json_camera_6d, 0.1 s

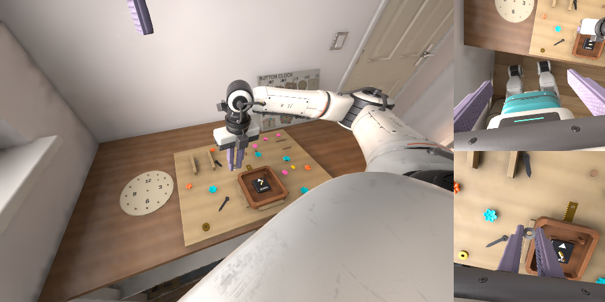R 28 52 545, -1 71 71, 92 -28 29, 20. L -139 -99 116, 0 72 70, 80 -42 43, 128. Base. Camera 540, 0 -72 -70
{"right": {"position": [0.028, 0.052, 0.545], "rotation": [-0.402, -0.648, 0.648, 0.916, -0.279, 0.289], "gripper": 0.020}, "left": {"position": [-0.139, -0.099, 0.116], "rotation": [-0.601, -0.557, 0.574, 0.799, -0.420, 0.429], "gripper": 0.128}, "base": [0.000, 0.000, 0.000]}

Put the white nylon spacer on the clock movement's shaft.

{"right": {"position": [0.078, 0.063, 0.540], "rotation": [-0.370, -0.649, 0.665, 0.929, -0.260, 0.262], "gripper": 0.012}, "left": {"position": [-0.139, -0.099, 0.116], "rotation": [-0.601, -0.558, 0.573, 0.799, -0.419, 0.430], "gripper": 0.128}, "base": [0.000, 0.000, 0.000]}
